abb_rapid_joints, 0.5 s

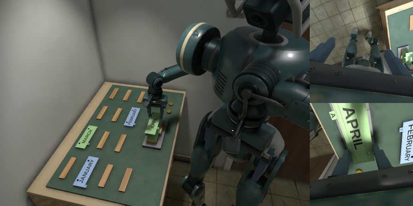R joints -58 14 37 139 38 -90 -43, 99 -384 105, 0 1 -100, 52 -85 0, 49. L joints 110 35 -83 118 113 -98 86, 338 98 438, 0 0 -100, 0 -100 0, 110. Torso joints 486. Base. Camera 678 199 862, -54 -55 -64, -70 71 -2
T_ROB_R: MoveAbsJ [-57.7,13.9,36.7,139.4,37.7,-90.1,-42.7], vmax, fine, tool0;
T_ROB_R: g_MoveTo 49.2;
T_ROB_L: MoveAbsJ [109.9,35.2,-82.6,118.0,113.4,-98.5,85.7], vmax, fine, tool0;
T_ROB_L: g_MoveTo 110.0;
Set_torso [486.4];
Set_base [0.0,0.0,0.0];

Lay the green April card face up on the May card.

T_ROB_R: MoveAbsJ [-57.4,9.8,36.6,137.7,35.4,-88.7,-47.0], vmax, fine, tool0;
T_ROB_R: g_MoveTo 42.6;
T_ROB_L: MoveAbsJ [109.8,35.2,-82.6,118.1,113.4,-98.4,85.7], vmax, fine, tool0;
Set_base [-0.1,0.1,0.0];
